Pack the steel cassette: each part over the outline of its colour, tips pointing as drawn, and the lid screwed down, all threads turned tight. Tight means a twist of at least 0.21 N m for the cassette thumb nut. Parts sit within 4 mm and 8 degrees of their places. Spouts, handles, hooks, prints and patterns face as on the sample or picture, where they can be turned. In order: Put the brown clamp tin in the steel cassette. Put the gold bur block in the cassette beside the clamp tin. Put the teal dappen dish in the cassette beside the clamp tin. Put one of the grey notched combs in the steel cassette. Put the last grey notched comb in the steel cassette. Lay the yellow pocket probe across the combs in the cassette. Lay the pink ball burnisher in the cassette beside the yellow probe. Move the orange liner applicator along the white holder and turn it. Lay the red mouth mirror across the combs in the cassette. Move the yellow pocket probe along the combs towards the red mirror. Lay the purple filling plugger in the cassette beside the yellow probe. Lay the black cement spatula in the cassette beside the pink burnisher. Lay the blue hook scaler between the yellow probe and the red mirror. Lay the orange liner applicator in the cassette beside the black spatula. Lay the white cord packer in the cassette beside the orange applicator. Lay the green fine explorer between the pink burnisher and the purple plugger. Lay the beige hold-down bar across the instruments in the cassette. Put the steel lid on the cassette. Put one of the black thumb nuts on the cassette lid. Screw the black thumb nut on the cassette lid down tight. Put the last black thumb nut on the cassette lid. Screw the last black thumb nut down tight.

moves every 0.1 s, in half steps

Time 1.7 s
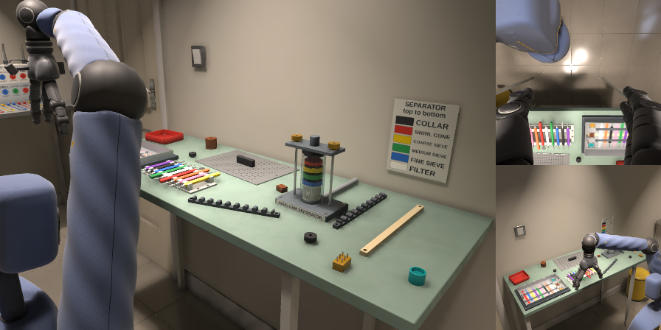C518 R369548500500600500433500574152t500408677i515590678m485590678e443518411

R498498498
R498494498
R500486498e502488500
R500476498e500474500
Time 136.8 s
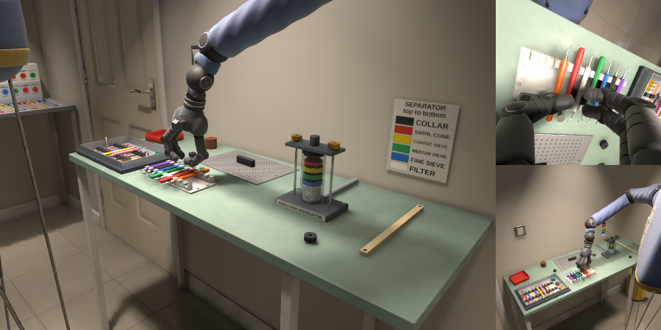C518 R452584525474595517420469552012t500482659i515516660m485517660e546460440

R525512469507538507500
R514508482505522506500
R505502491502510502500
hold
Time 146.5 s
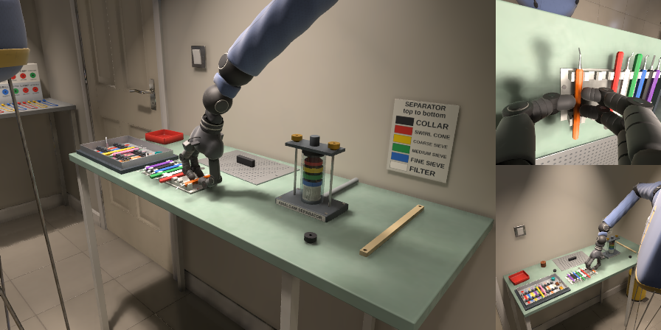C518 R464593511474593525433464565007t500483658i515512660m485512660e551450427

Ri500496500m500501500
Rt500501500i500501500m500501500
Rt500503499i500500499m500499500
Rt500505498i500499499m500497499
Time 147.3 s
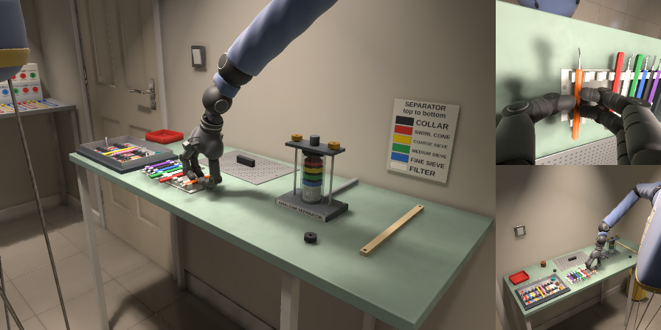C518 R464593511476594523433466566004t500485658i515511659m485511660e551450429

R494496503475500472500
R492496505468500467500
R494496505464500464500
R496498502464500462500
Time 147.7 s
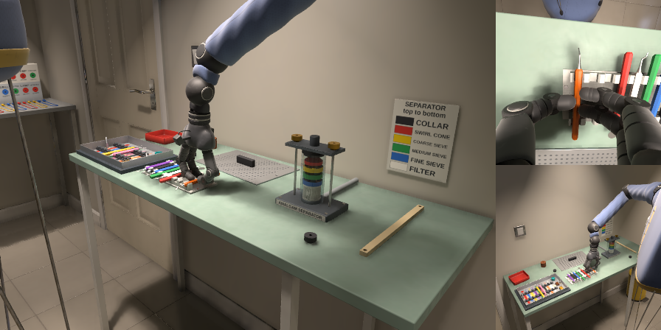C518 R464593511496600503429495570004t500484658i515511660m485511660e543453453

R496498502466500461500
R496500502468500465500
R494502501471500469500e417514626
R496502500477500476500e430500600
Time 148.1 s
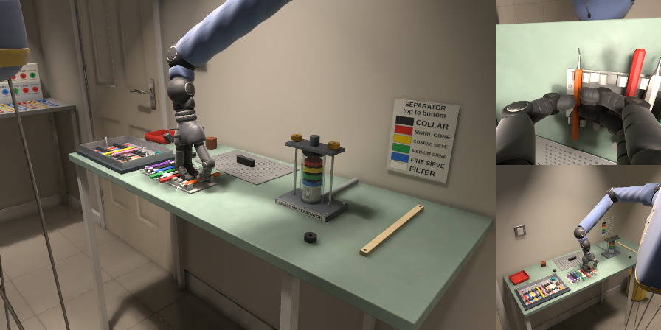C518 R464594511519596481431527567004t500484658i515511660m485511659e527456481

R498500500
hold
hold
Ri500498499m500497499
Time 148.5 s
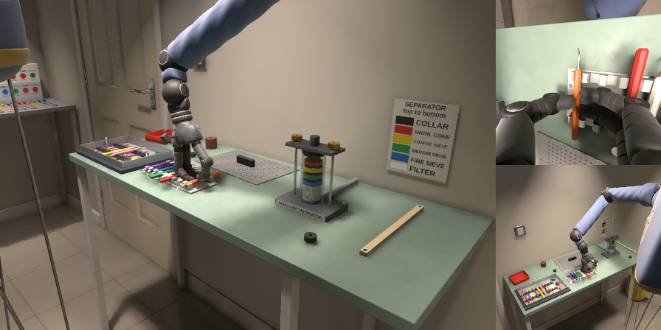C518 R464594511524594477433533566004t500484658i515510659m485510659e523455487

Rt500501500i500499500m500499500
R498498500t500499500i500501500m500501500e493490511
Rt500498500i500502500m500502500e495490509
Rt500497500i500503500m500503500
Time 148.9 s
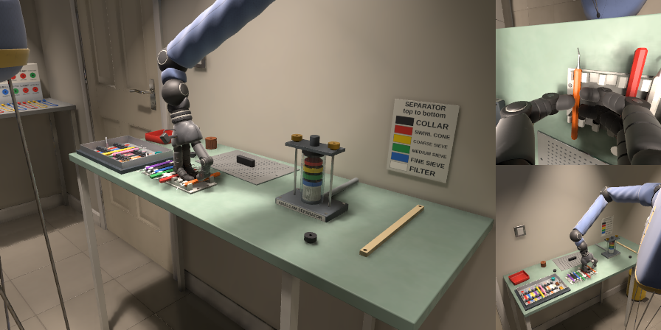C518 R464594511524594476433534566006t500483658i515511660m485511660e522454489

Ri500503500m500503500
Rt500498500
Rt500501500m500502500
R498496498t500501500i500501500m500502500
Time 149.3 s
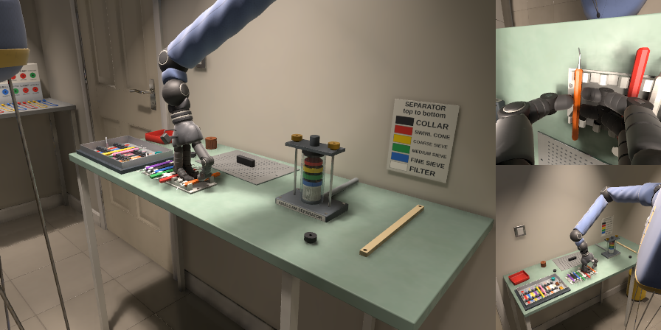C518 R464594511524594477433534566011t500481658i515514660m485514659e522454489

R496486498
R496474498
R494464503504500504500i500502500m500502500
R489460509511500511500
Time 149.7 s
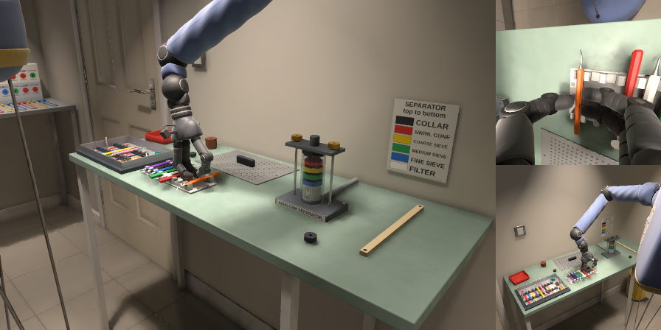C518 R464589511523595478432532566011t500482658i515515660m485515659e524451487

R478470520523500524500
R467486530536500538500e578488383
R463494534543500546500e583494358
R464494536545500545500i500501500
